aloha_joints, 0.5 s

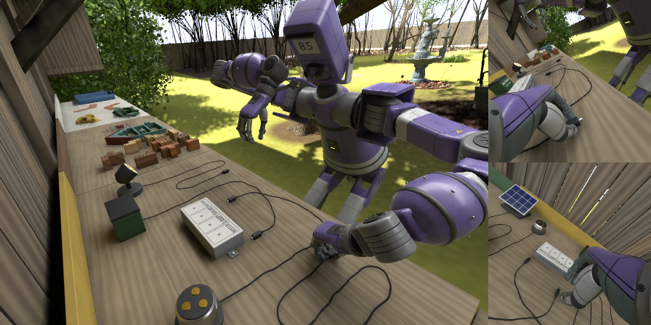R joints 150 35 -83 130 84 -96 95, 418 -44 239, 0 0 -100, 100 0 0, 23, tips 15 27 124, 21 66 125, 4 66 125, -12 67 122. L joints 122 67 -103 86 136 -75 -81, 452 288 20, -19 -10 -98, 0 100 -10, 9, tips 16 -36 124, 21 -61 125, 5 -61 125, -12 -56 122. Torso joints 318. Base. Camera 871 519 513, -52 -73 -45, -79 60 -7
[2.125, 1.176, -1.803, 1.494, 2.372, -1.316, -1.411, 0.10, 0.016, -0.036, 0.124, 0.021, -0.061, 0.125, 0.005, -0.061, 0.125, -0.012, -0.056, 0.122, 2.621, 0.608, -1.447, 2.277, 1.470, -1.682, 1.654, 0.24, 0.015, 0.027, 0.124, 0.021, 0.066, 0.125, 0.004, 0.066, 0.125, -0.012, 0.067, 0.122, 0.318, 0.000, 0.000, 0.000]

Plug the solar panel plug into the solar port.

[2.366, 1.311, -1.761, 1.839, 2.227, -1.096, -1.279, 0.00, 0.018, -0.061, 0.113, 0.020, -0.045, 0.119, 0.004, -0.052, 0.121, -0.012, -0.055, 0.122, 2.631, 0.608, -1.439, 2.269, 1.480, -1.686, 1.647, 0.24, 0.015, 0.027, 0.124, 0.021, 0.065, 0.126, 0.004, 0.066, 0.125, -0.012, 0.066, 0.122, 0.313, 0.000, 0.000, 0.000]
